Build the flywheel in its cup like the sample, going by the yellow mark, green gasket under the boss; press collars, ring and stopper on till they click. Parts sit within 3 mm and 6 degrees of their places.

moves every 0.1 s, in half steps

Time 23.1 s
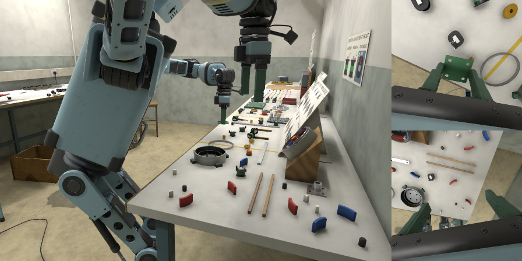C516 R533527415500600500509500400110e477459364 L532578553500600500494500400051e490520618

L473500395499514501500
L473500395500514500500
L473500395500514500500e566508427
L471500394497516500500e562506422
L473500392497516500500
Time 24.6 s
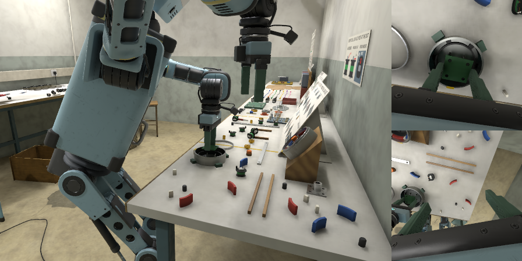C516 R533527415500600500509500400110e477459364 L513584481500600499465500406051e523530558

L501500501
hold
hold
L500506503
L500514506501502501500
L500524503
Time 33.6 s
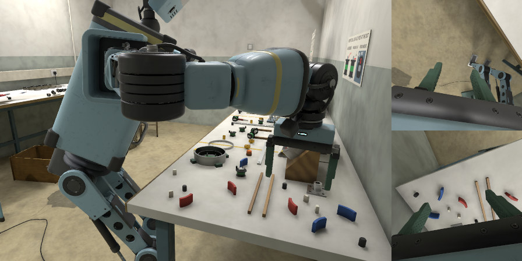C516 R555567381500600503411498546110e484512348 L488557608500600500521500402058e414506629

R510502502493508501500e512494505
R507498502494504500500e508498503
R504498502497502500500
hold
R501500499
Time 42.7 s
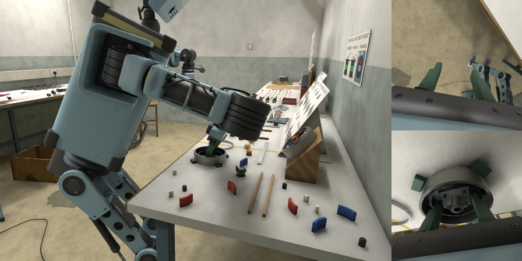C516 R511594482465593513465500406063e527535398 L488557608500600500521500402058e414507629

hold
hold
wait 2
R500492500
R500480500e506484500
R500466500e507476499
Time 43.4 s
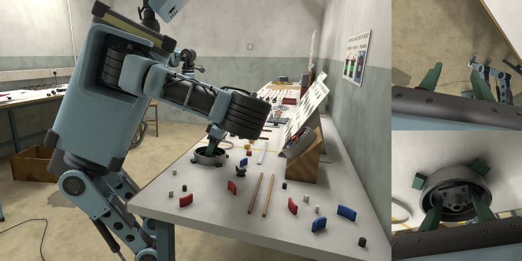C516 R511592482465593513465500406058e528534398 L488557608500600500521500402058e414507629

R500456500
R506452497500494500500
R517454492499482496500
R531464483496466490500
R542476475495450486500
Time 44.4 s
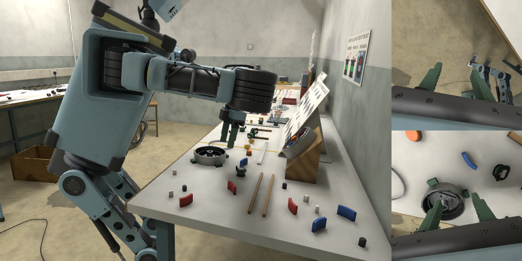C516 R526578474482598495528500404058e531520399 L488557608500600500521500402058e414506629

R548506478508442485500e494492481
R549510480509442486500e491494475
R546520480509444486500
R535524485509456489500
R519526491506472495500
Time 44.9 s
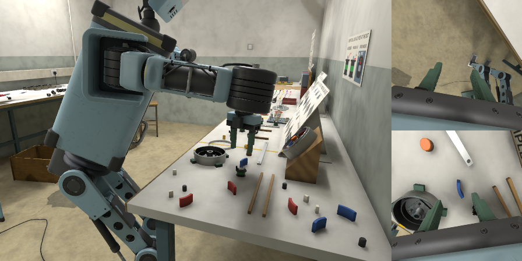C516 R540582468498600498575500434058e529520393 L488557608500600500521500402058e414506629

R509520498503486497500
hold
hold
hold
R501512499501508499462
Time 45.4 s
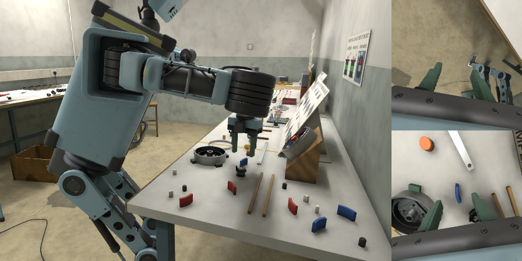C516 R541585468500600500578500438058e529521392 L488557608500600500521500402058e414506629

R501526499501512499500
R500530500500510500500
R500526500
R500516500
hold
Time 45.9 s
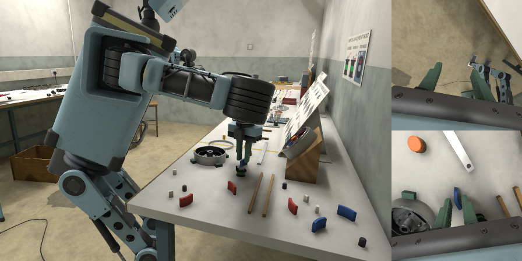C516 R541591468500600500575500433020e528525392 L488557608500600500521500402058e414506629

hold
R500500500500500500480
hold
hold
hold
R500498500
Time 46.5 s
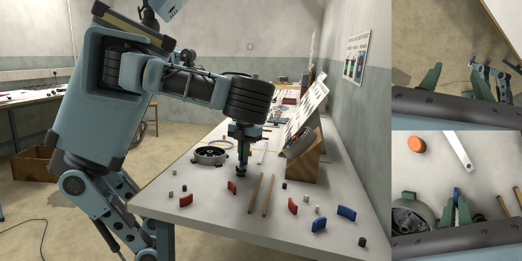C516 R541591468500600500575500433008e528525392 L488557608500600500521500402058e414506629

R500486500
R501470501
R500456500
R496450501500496500500e504468499
R481446503500478500500
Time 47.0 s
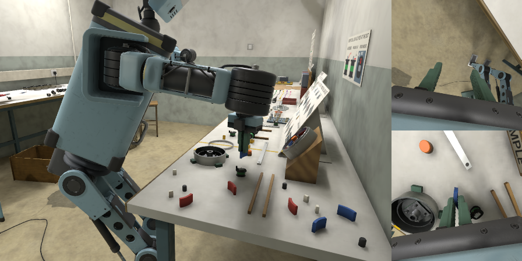C516 R540581468500600500577500436008e528520392 L488557608500600500521500402058e414506629

R466448507500458500500
R449462509500444500500
R440478511500438500500
R440490511500436500500
R440496508499436501500
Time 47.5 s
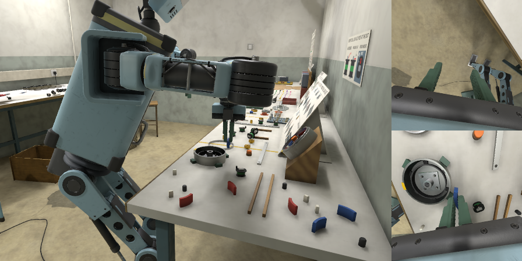C516 R526574470501600500599499486008e529515392 L488557608500600500521500402058e414506629

R440500508499436501500e506494513
R439500510501436501500e506494516
R439502510501436501500e507498520
R439506510500438500500
R440516511500442500500
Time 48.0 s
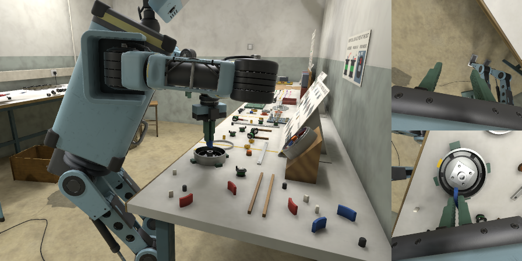C516 R509575473501600501589499545008e531515398 L488557608500600500521500402058e414507629

R443528508499446501500
R463534504499464501500
R483530502501482501500
R496518501
hold
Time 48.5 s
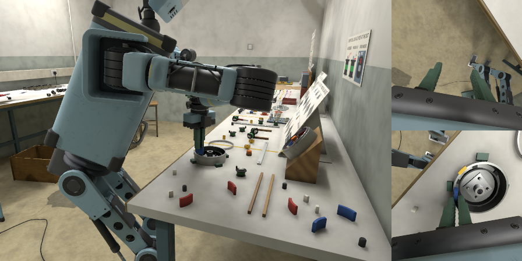C516 R502581474500600501576500564008e532520402 L488557608500600500521500402058e414507629

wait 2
R501500499499500499500
R503504497
R503510500499500499500
R501516499
R500518500
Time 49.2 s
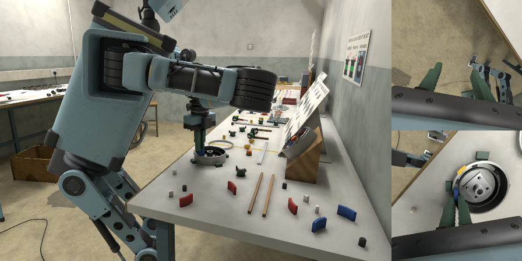C516 R503584473501600500577499564008e532521402 L488557608500600500521500402058e414506629

R500518500
R500516500
R500512500
R500506500
hold
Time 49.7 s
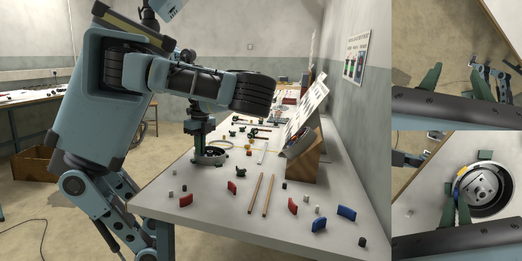C516 R503587474501600500577499564008e532524402 L488557608500600500521500402058e414506629

hold
R500500500499500501515
R500500500499500501512
hold
hold
R500498500
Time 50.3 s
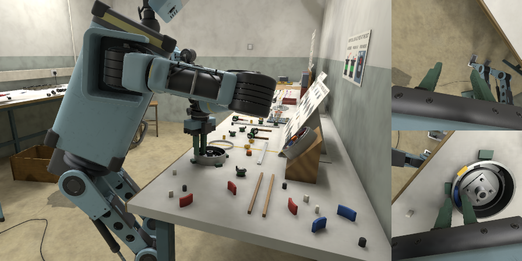C516 R503587474500600499577500564020e532524403 L488557608500600500521500402058e414506629

R500484500
R502470493
R514464468500506500500
R527464438500510500500e476462419
R535474417500514500500
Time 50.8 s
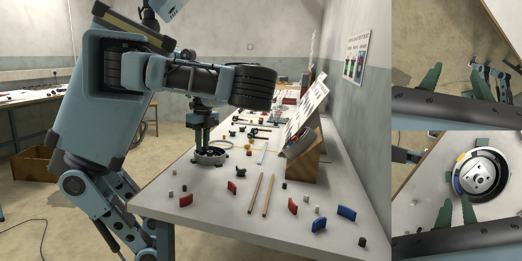C516 R506580467500600499579500561020e530518393 L488557608500600500521500402058e414507629

R539490406500518500500
R542498403501518501500
R543500402500518500500
R542500403500520500500
R543502404500520500500
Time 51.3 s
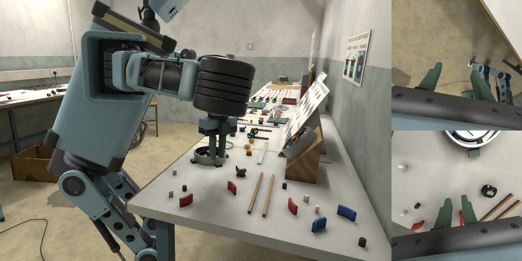C516 R517579440500600500588500547020e509514364 L488557608500600500521500402058e414507629

R541510409500516500500e421490439
R537520415497514500500
R526526442497510500500
R510528472
R503518492
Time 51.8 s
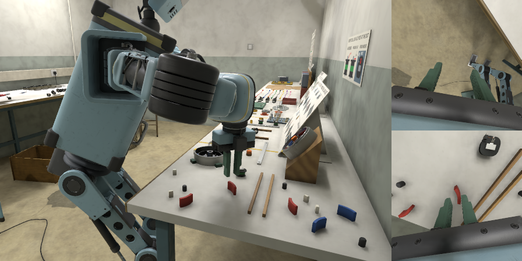C516 R525584422499600500593501537020e494514353 L488557608500600500521500402058e414506629

hold
hold
hold
R506512497501504499500
R509526498501506499500
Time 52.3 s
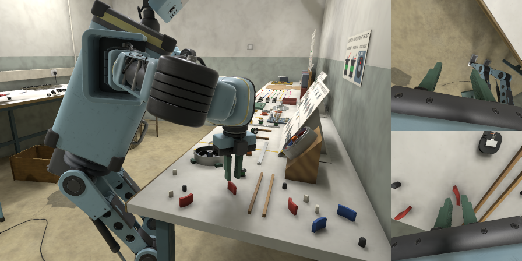C516 R526586422500600500594500535020e494515353 L488557608500600500521500402058e414506629

R506532497
R501528499
R500516500
hold
hold
hold
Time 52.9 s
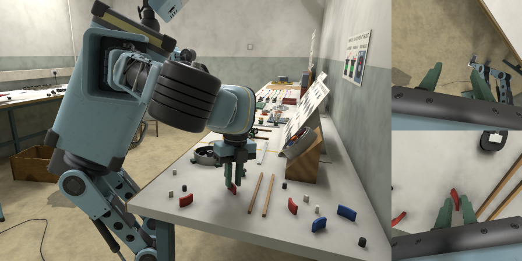C516 R527591422500600500594500534020e495517353 L488557608500600500521500402058e414506629

R500498500500500500480
hold
hold
hold
R501492499
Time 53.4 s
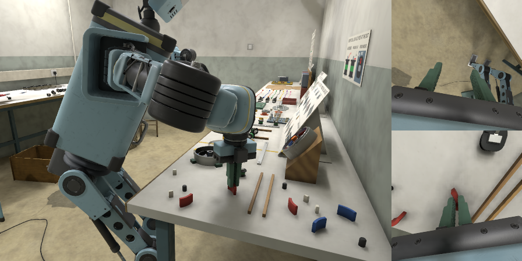C516 R527591422500600500594500534008e495517353 L488557608500600500521500402058e414506629

R501478499
R501462501
R500450503
R499444520500498500500
R498442548500494500500e540478523
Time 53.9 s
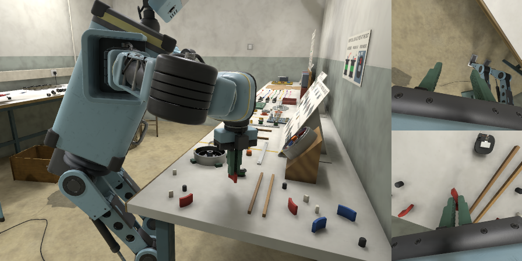C516 R527580423500600500594500535008e495514353 L488557608500600500521500402058e414506629

R496452576500490500500e568478546
R495474596500486500500e586488565
R495492607500484500500e594498583
R494498610500484500500e590502594
R494500613500484500500e583500600
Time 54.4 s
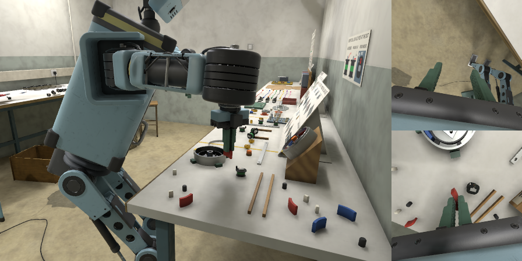C516 R525574449501600499588500547008e517511372 L488557608500600500521500402058e414507629

R496500612501484501500
R494500610500484500500
R494502610501484499500
R495510607501484499500
R495522602501486499500e529510603
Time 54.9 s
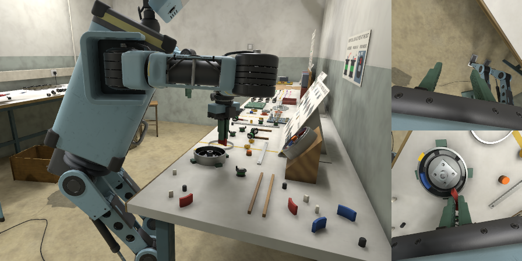C516 R523574479500600499580500560008e533513403 L488557608500600500521500402058e414507629

R496530576501490499500
R499534538
R501530510
hold
R500502500
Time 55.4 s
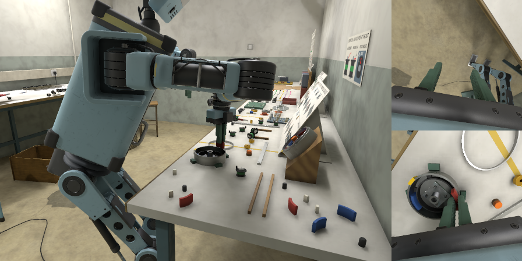C516 R522581490501600500578499563008e535516414 L488557608500600500521500402058e414507629

hold
hold
R497502500499498501500
R496506501
R497510500
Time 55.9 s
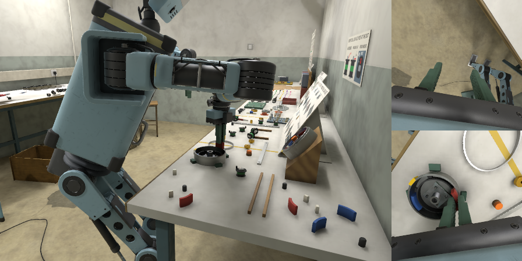C516 R522582490500600500577500564008e535517415 L488557608500600500521500402058e414507629

R500516500
R500520500
R500520500
R500516500
R500512500
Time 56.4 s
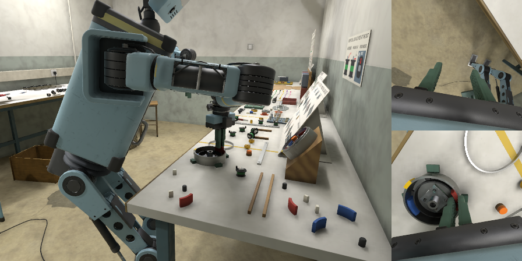C516 R522587490500600499577500564008e535520415 L488557608500600500521500402058e414507629

hold
hold
hold
R500500500500500500514
R500500500500500500512
hold
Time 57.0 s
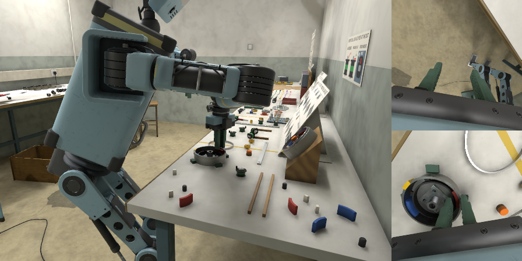C516 R522587490500600500577500564020e535520415 L488557608500600500521500402058e414507629

hold
R501492499
R501478499
R512466484
R532460458499500499500
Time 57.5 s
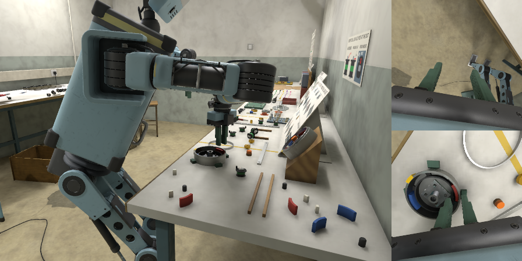C516 R523583489500600499577500564020e535518413 L488557608500600500521500402058e414507629

R547466433
R557482416496502498500e481478423
R561494410494502497500e476482419
R564498410e471486423
R566500408496502496500e468492426
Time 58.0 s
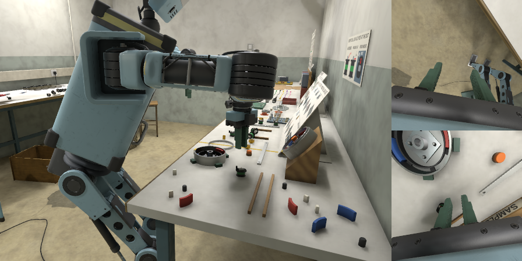C516 R540578465502600497578500563020e529512392 L488557608500600500521500402058e414506629

R563500408495502494500e468494435
R563500408493502495500e469492442
R563500408494502497500e470492452
R563500408494502497500e470494455
R564500410495500494500e471494459
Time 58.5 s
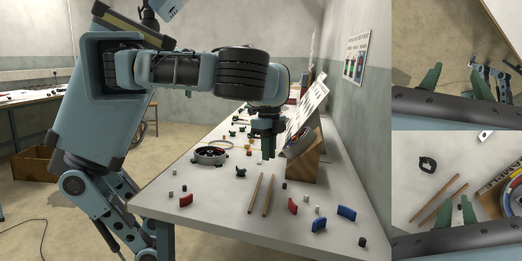C516 R558578439506599492579500562020e521510377 L488557608500600500521500402058e414506629

R564500410495500494500e475496466
R564498407493502495500e477498472
R563500408494502497500e481496479
R563500408494502497500e484498482
R563500408493502495500e488502487
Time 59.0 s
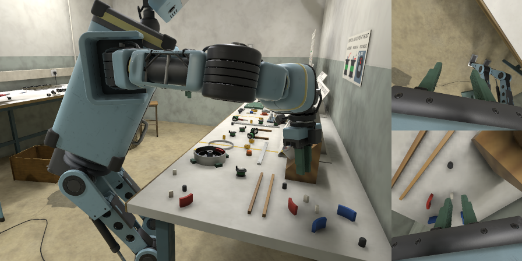C516 R575579414509599487580501561020e515509370 L488557608500600500521500402058e414506629

R563500408e492504491
R563504411496500496500e497504497
R558514415496500496500e503508503
R546522434496500496500
R527528462
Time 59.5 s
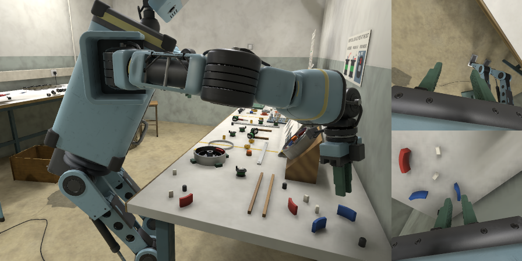C516 R590582393512598484580500560020e515512369 L488557608500600500521500402058e414506629

R512524486
R504510496
hold
hold
hold
R504508502500504500500
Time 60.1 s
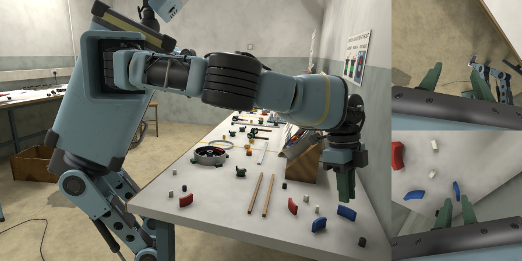C516 R591584392512598484580500560020e515513370 L488557608500600500521500402058e414506629

R507516502
R507524502499504501500
R504528502
R501526501
R500518500
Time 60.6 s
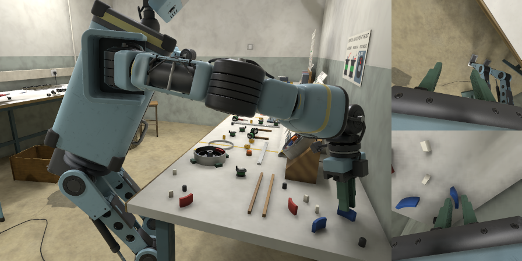C516 R592591393511598483582501558020e517516373 L488557608500600500521500402058e414506629

R500508500
R500502500
hold
hold
R500500500499500499480
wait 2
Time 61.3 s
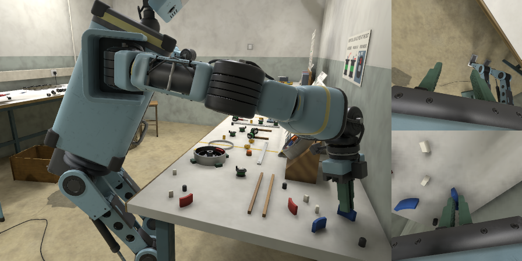C516 R592592393512598482582501558008e517517373 L488557608500600500521500402058e414506629

hold
R500492500
R500480500
R500464500
R499454501
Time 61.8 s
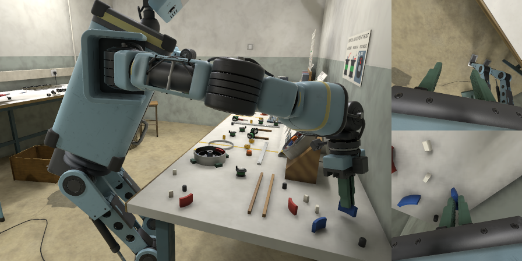C516 R592587393512598482581501558008e517515372 L488557608500600500521500402058e414506629

R491446511501504501500e496474493
R479440527501510501500e491466490
R462448548500516500500
R447468567500520500500
R439488579501522501500
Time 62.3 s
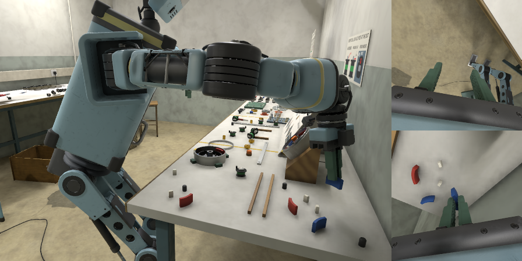C516 R584574402511598481587500549008e515508370 L488557608500600500521500402058e414507629

R435498583501526501500
R433502584501528501500e513496515
R433502584501528501500e516494521
R433500584500530500500e521498527
R433500584500530500500e525500534
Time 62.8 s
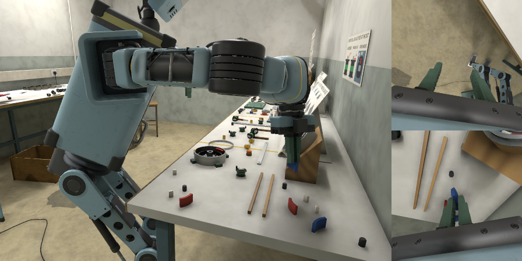C516 R566573425506598479597499525008e518507374 L488556608500600500521500402058e414506629

R432506583500530503500e528504537
R438498583501530501500
R435502583501532501500
R435498583501530499500
R433500584500530500500
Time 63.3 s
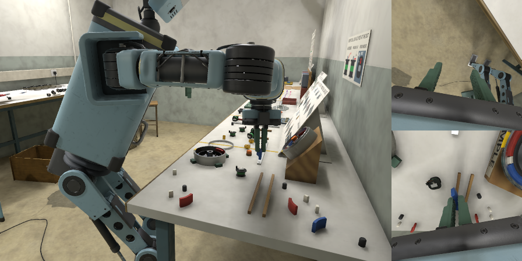C516 R548574447500598479600499496008e526509385 L488557608500600500521500402058e414506629

R435500583500528500500e530502560
R435502583500528500500e529500568
R435502583501526501500e526504574
R438510580501522501500
R442522574500520500500
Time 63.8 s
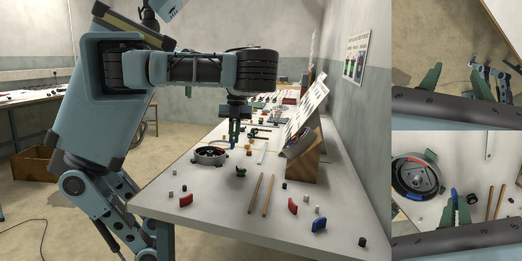C516 R530575470494598479596500472008e534511404 L488557608500600500521500402058e414507629

R458532554500516500500
R479536527
R494526508
R499512501
hold
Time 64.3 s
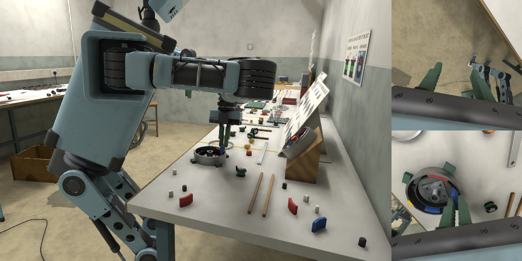C516 R524582477493598480594500465008e535516412 L488557608500600500521500402058e414507629

R500500500500502500500
hold
hold
R501502499
R503504497503500500500
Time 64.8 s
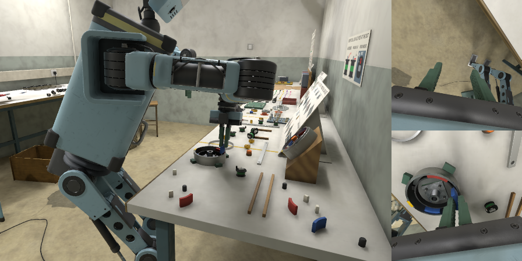C516 R524582477493598480593500464008e535516412 L488557608500600500521500402058e414507629

R501514499
R500522500
R500522500
R500518500
R501510499
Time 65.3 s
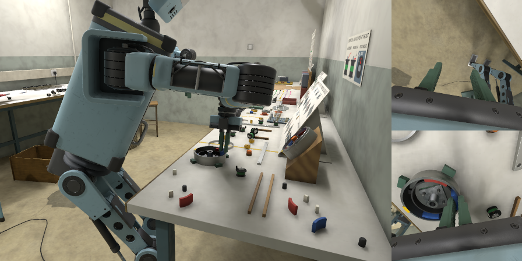C516 R524587477492598481593500464008e535519411 L488557608500600500521500402058e414507629

hold
hold
R501500501499500499500
R503500503
R503500503499500499500
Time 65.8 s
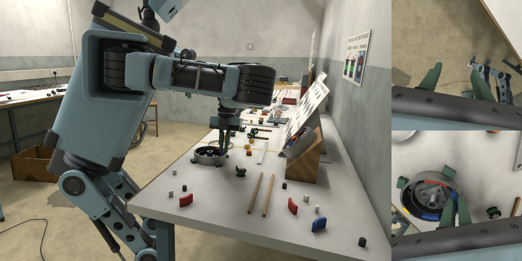C516 R524587477493598480594500465008e535519412 L488557608500600500521500402058e414507629

R503500500
hold
hold
R503500500500500500514
R503500500500500500512
hold
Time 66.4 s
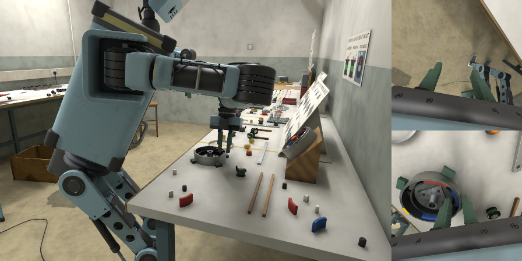C516 R524587478493598480594500465020e535519412 L488557608500600500521500402058e414507629

hold
R499490499
R499474499
R500462500
R501458501e501470501
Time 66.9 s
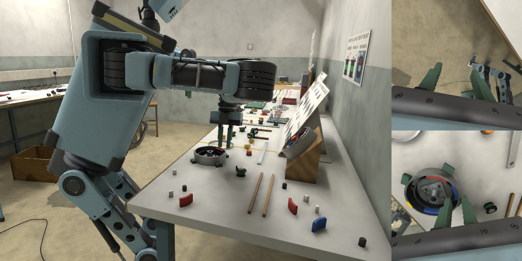C516 R524581477493598480594499465020e535517412 L488557608500600500521500402058e414507629

R499468501
R499486501
hold
hold
B499500495
B497501481
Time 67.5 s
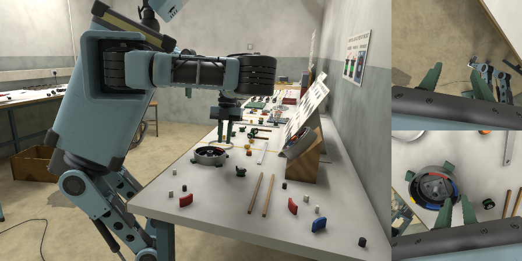C516 R524578477493598480593500464020e534513411 L489557608500600500521500402058e415506629

B494502464
B491502450
B490503442
B490503444
B492502455
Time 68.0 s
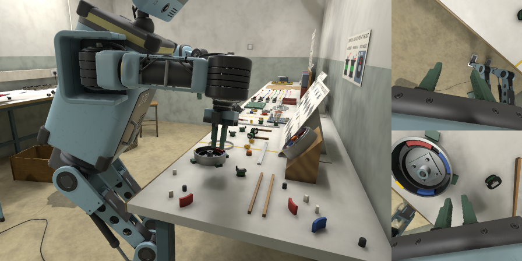C516 R516578462490598482586500448020e515514395 L505557596500600500503500400058e436506631

B495501472
B499500489
R501500499
hold
hold
